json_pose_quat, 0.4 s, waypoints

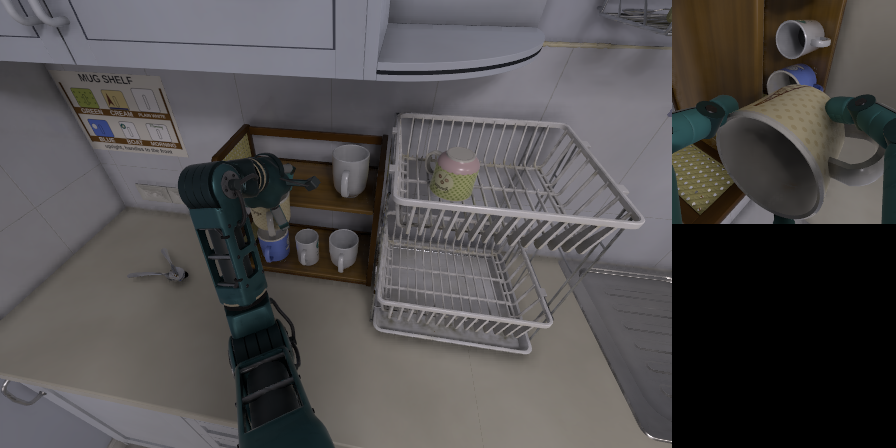R 640 119 323, 54 -1 -84, -69 56 -45, 83, tips 0 -48 151, 38 22 152, -50 29 153. Base. Head -1 41. Camera 115 -1 725, 75 -2 -66, -2 -100 0
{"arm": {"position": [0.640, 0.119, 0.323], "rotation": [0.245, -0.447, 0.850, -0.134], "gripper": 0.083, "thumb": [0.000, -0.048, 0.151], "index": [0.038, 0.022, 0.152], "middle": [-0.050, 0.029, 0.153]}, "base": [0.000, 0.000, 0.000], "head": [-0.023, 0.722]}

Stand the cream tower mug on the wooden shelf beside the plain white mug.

{"arm": {"position": [0.699, 0.088, 0.363], "rotation": [0.225, -0.358, 0.892, -0.158], "gripper": 0.068, "thumb": [0.000, -0.022, 0.145], "index": [0.003, 0.011, 0.139], "middle": [-0.007, 0.004, 0.140]}, "base": [0.000, 0.000, -0.001], "head": [-0.016, 0.723]}
